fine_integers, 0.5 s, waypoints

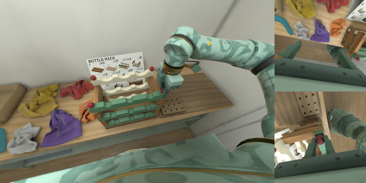R 343 -187 308, 0 0 -100, -100 0 0, 24. L 449 458 470, 0 0 -100, 0 -100 0, 110. Base. Camera 108 -14 646, 59 -12 -80, -20 -98 0
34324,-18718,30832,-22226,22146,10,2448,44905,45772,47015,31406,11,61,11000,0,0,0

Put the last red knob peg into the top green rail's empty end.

34377,-18725,30593,-22248,22231,-44,4047,44951,45718,47046,31420,11,-13,11000,8,34,-4
